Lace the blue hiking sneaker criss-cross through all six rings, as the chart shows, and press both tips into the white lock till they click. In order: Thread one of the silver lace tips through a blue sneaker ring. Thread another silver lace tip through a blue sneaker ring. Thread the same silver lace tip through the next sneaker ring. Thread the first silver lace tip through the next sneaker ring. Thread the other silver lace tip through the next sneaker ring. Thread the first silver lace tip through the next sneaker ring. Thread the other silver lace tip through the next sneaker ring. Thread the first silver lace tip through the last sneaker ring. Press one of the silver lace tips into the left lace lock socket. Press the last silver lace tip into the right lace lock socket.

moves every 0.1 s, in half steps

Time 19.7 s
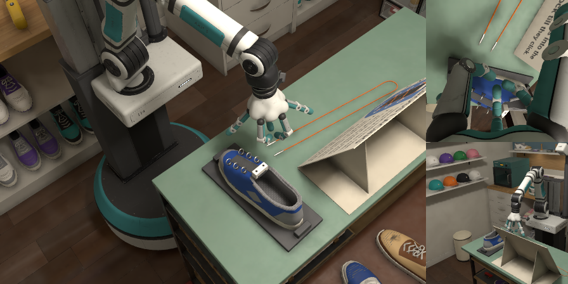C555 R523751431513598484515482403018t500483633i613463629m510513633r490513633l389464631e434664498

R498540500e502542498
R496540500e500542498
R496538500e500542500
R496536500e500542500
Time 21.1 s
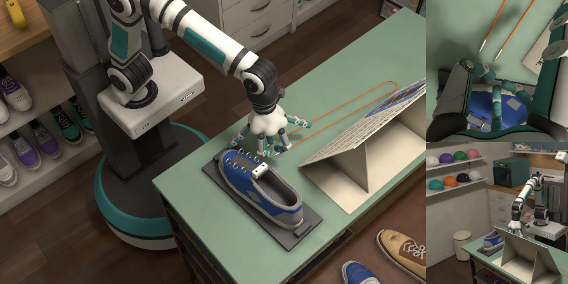C555 R523765431513598484515482403018t500483633i613463629m510513633r490513633l389464631e434680498

R504508504504502504500t500497500m502503500r498503500
R512520507510504507500t500493500m504505500r496505500
R525536513517506511500t500494500r497505500
R531546516519508513500
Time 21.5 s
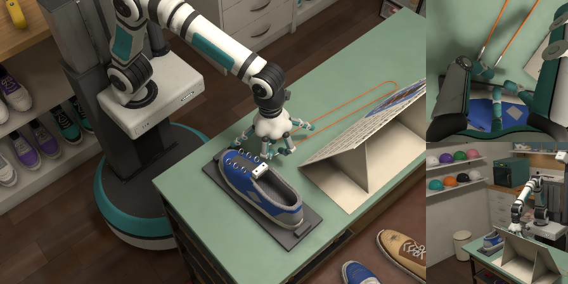C555 R526768432509599489513488402026t500479633i613463629m512516633r488517633l389464630e440682494

R529546517517506513500
R519538511513504509500m500501500
R506528506506502504500
R500522502
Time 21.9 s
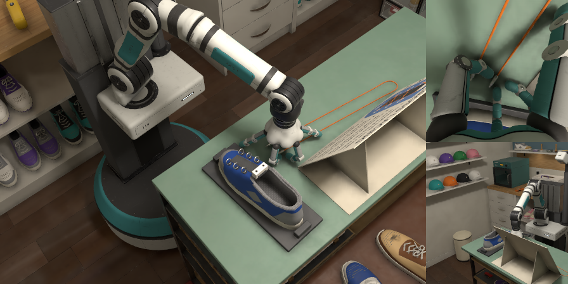C555 R531778435500600500510500400030t500477633i613463629m514519633r487519633l388464630e449687489

R498514500l499500499
R496514500l499499499
hold
hold
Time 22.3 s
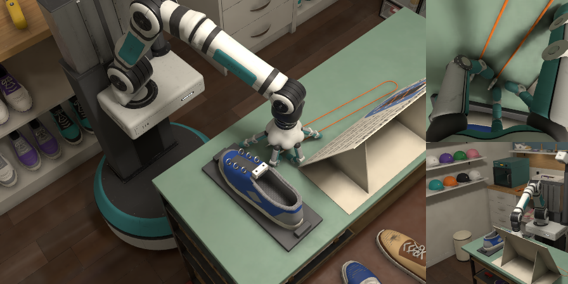C555 R532780435499600500510500400030t500477632i613463629m513518632r486518632l386463628e450688488

Rl499500499
Rl499500499
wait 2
R494504500m501501502
R494500500t500499501l500500499
R494498500
Rl500500499
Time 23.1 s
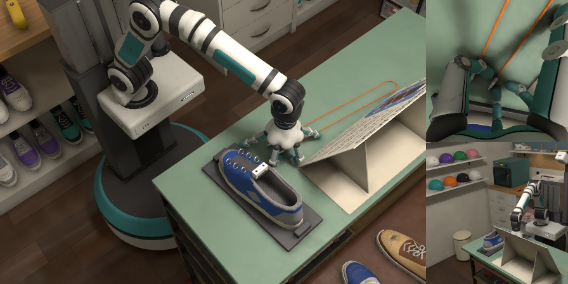C555 R531779435499600500510500400031t500476633i613463629m514519633r487519633l388463630e450687488

hold
Rt500502500m498499500r501498500l500500499
Rt500505500m496496500r503496500
Rt500505500r503496500l499500499
Rt500505500m497495500r503496500
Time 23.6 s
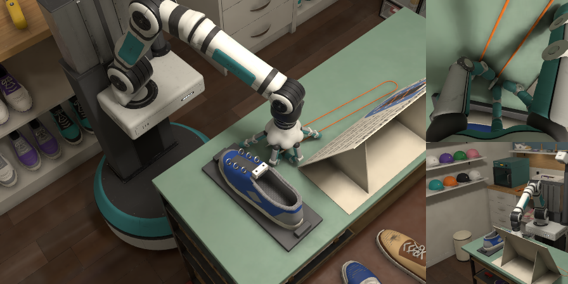C555 R531779435499600500510500400022t500481633i613463629m511516633r489515633l388464630e450687488

Rt500505500m497495500r503496500
Rt500505500m497495500r503496500
Rt500505500m497495500r503496500
Rt500505500m497495500r503495500
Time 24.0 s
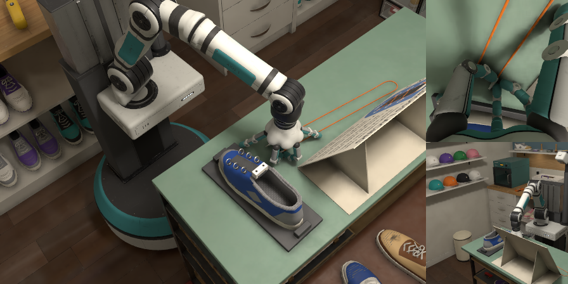C555 R531779435499600500510500400012t500486633i613463629m508511633r492511633l388464630e450687488

Rt500505500m496495500r503495500
Rt500506499m496495499r503495499
Rt500500499m495495501r501500499
R498502500500500498500t500503498i499501501m497498498r503498498l499500500
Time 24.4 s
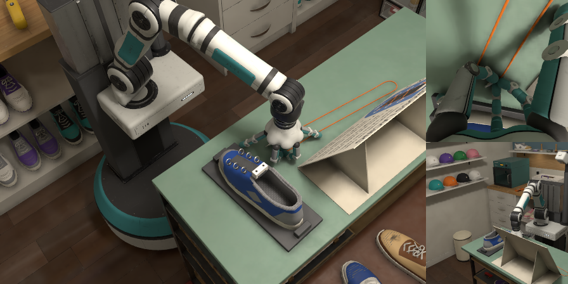C555 R531779435500600500509500400004t500490633i613463629m505506635r492508634l388464630e450687488

Rt500505497i495502505m497497496r504496496l502501502
R496504500i494502505l506502505
Ri494502505l506502505
Ri494502505
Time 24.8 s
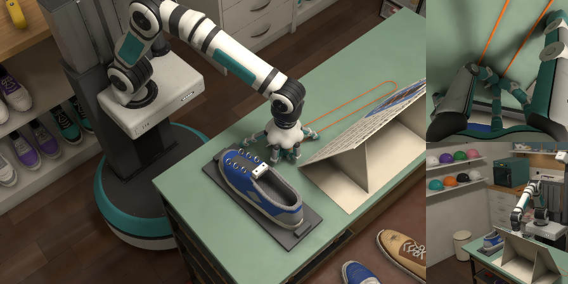C555 R531779435499600501510501400003t500491633i607465634m506506634r493509634l388464630e450687488

Ri494502505l506502505
hold
hold
R496498498
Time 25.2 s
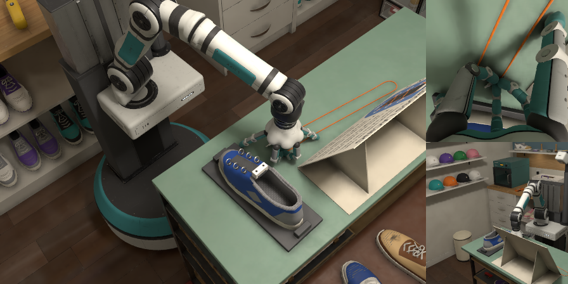C555 R531779435499600501509501400003t500491633i606466636m506506634r493509634l388464630e450687488

R496490498
R498480498
R498472500l506502505
R498474500l506502505
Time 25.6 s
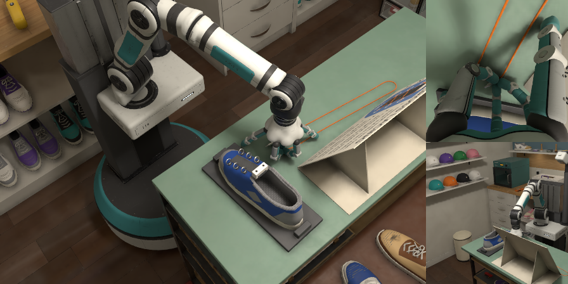C555 R531775435500600500509500400003t500491633i602467639m506507634r493509634l395466636e449687489

R496482500l506502504
Rl506502504
R498496500
Rl506502503
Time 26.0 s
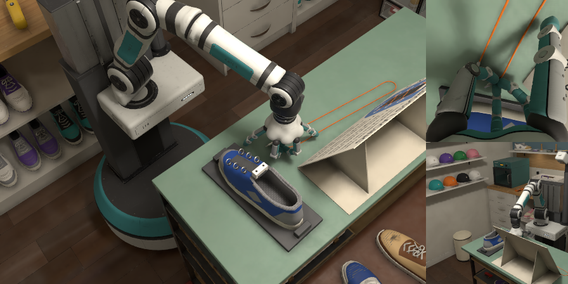C555 R531773435500600500510500400003t500491633i602467639m506507634r493509634l401468640e448686489

hold
R496496500
R494484500496506496500
R490470499491516490500
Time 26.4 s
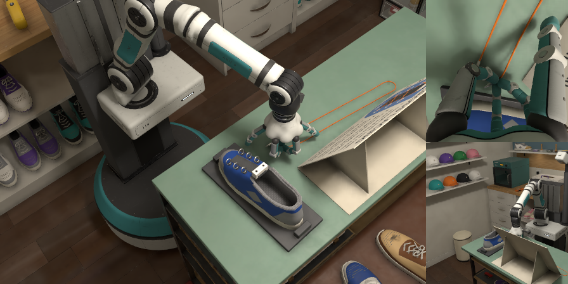C555 R531772435501600499508499400003t500491633i602467639m506507634r493509634l406470642e447686490

R482452499487526485500
R476438497483534479500
R469436490483542475500
R463442480485550473500
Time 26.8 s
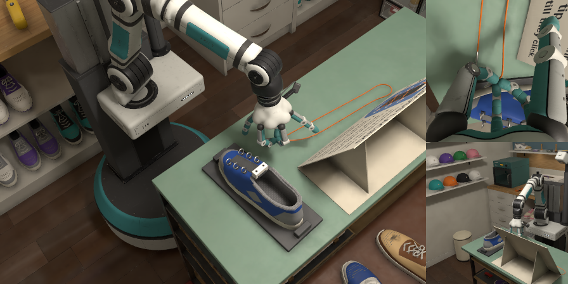C555 R526759433516597483476488404003t500491633i602467639m506507634r493509634l406470642e435680498

R454448470488558469500
R448454465492564464500
R446462461498568462500
R448472461504568462500
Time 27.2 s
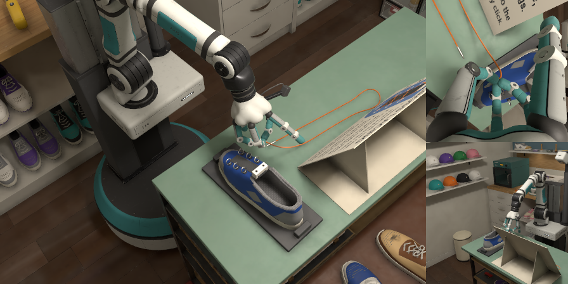C555 R515750424530590468430498428003t500491633i602467639m506507634r493509634l406470642e420677507

R450484463508568462500
R452494464510564461500
R456500470506552462500
R463502476498538464500
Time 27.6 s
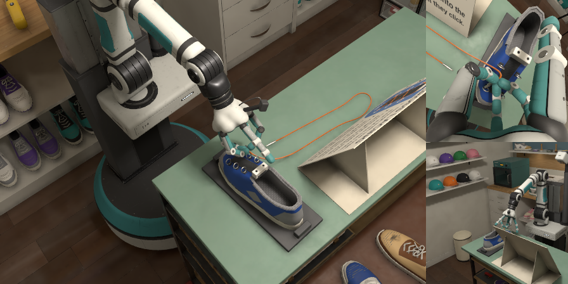C555 R506748417539582458410525465003t500491633i602467639m506507634r493509634l406470642e413676513

R469506488488522469500
R478512495479506473500
R486514501481500481500
R492514502487498489500
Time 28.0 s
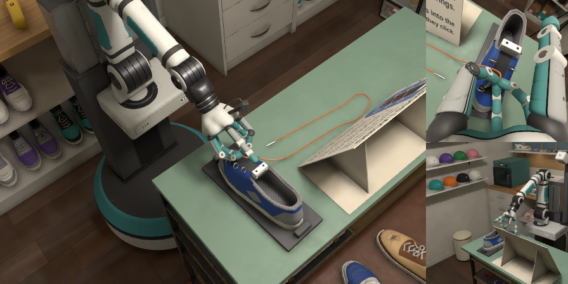C555 R502751416550568446414537466003t500491633i601467639m506507634r493509634l406470642e406677521

R498512502494498494500
R500506502
R500502500
hold
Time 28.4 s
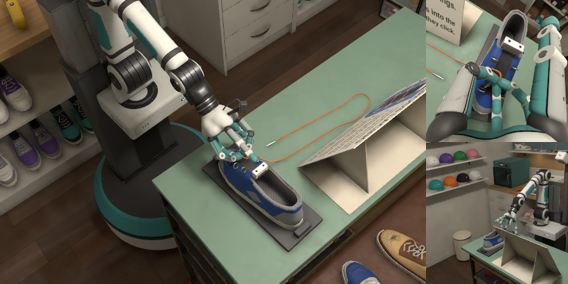C555 R503752416552566445414538465003t500491633i601467639m506507634r493509634l406470642e406677521

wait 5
R500498500
hold
hold
hold
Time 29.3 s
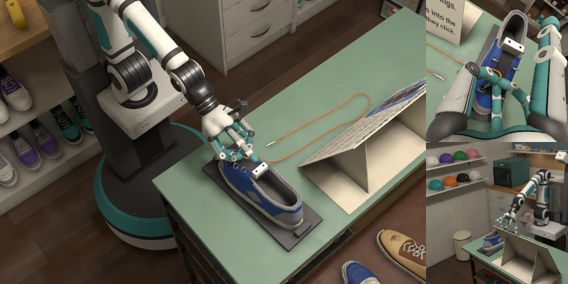C555 R503752416552566445414538465003t500491633i601467639m506507634r493509634l406470642e406677521

R498502502500502500500
R498504504502502500500
R498506508506502500500
R497510510508502500500
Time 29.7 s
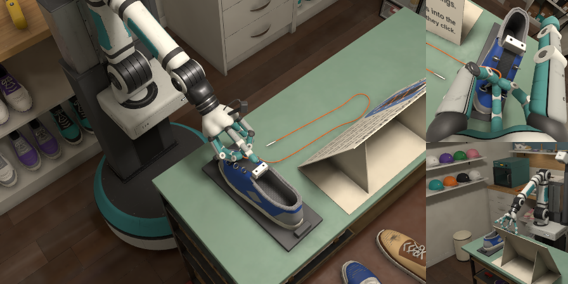C555 R503753417551567446414538467003t500491633i601467639m506507634r493509634l406470642e406677521

R497510510508494500500
R498510508506486500500
R500508506506488504500
R500506504508494508500
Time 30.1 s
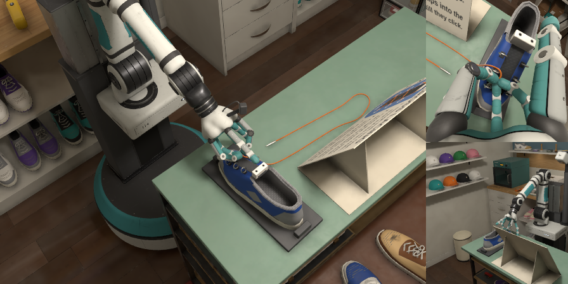C555 R503756419553570453416539463003t500491633i601467639m506507634r493509634l406470642e407677521

R500502502508500508500
R498502502506504506500l501500501
R498502502504502504500
R498500500
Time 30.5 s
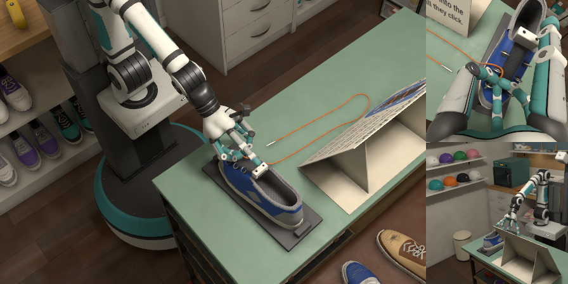C555 R503756419550575456414537466003t500492633i601467639m506506634r494509634l406470643e408677519

hold
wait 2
Rt500503498r502496497l498499499
Rt500499499i505498496m499501498r500499498l491497494
Rt500496500i507498494m501504499r498502499l485495490
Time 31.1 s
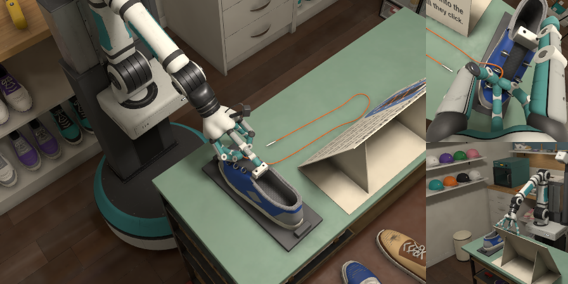C555 R503756419550575456414537466003t500491633i602467638m506506633r494509633l404469642e408677519

Rt500494500i507498494m502505499r497503499l485495489
Ri508498493l488496491
Ri506498495
hold
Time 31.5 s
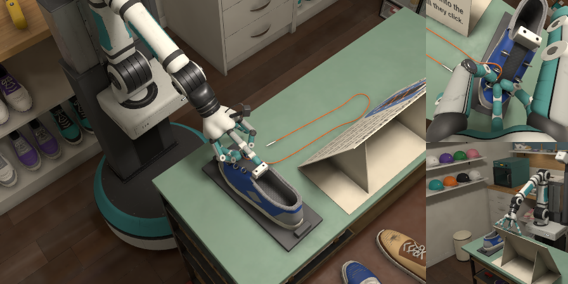C555 R503756419550575456414537466012t500486633i611464630m508511632r493512632l388464630e408677519

hold
R498498500
R498496502r498500501
R496492504
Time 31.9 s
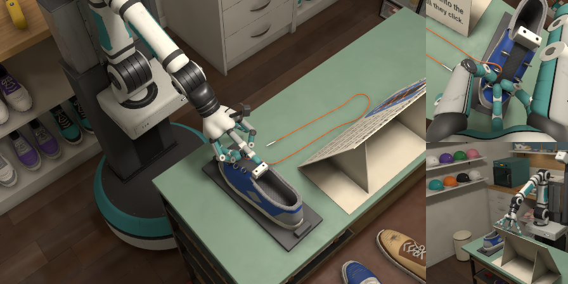C555 R503756420550575456414537466013t500485633i613464629m508511633r492512632l388463630e408677519

R494486504
R492482506
R490480509r500499500
R490482507r501500500
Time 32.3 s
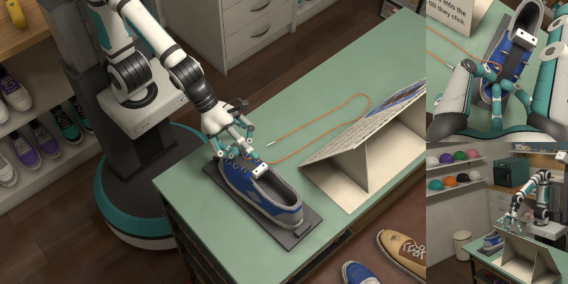C555 R502753421550575456414537466013t500485633i613464629m508511633r491512633l388463630e405677522

hold
hold
hold
hold
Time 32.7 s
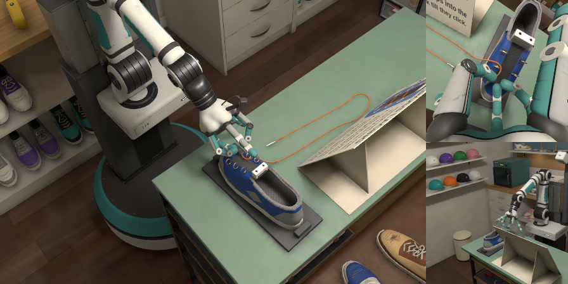C555 R501752421550575456414537466013t500485633i613464629m508511633r491512633l388463630e405678522

hold
hold
hold
hold
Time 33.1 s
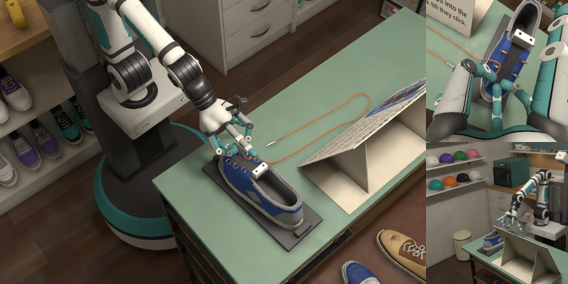C555 R501752421550575456414537466013t500485633i613464629m508511633r491512633l388463630e405678522

hold
hold
hold
hold
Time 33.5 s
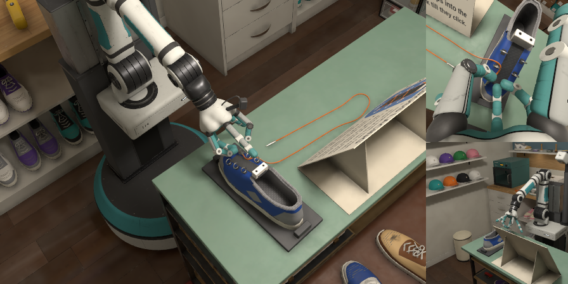C555 R501752421550575456414537466013t500485633i613464629m508511633r491512633l388463630e405678522

hold
hold
hold
hold
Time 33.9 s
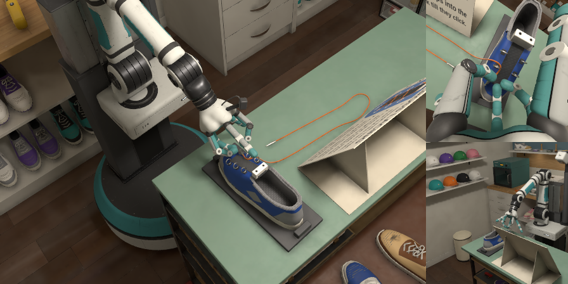C555 R501752421550575456414537466013t500485633i613464629m508511633r491512633l388463630e405678522

R498502504500496506500
R495508510501490514500
R493516518501484522500
R493522522503480526500
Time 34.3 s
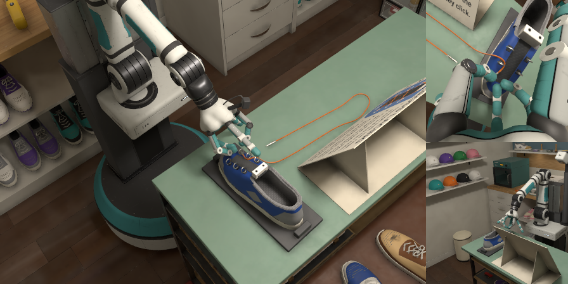C555 R500754424545580460413529460013t500485633i613464629m508511633r492512633l388463630e405677521

R497524516503482522500
R498524508503486516500
R502520502
R504514496502498502500
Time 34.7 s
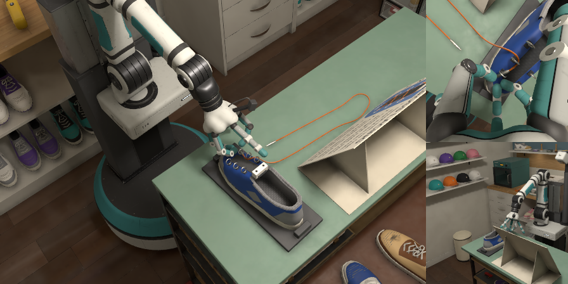C555 R500759427538586466415519451013t500485633i613464629m508511633r492512633l388463630e408677518

R502510496
R502506496500500500500
hold
Rt500502500m499500501r501499500
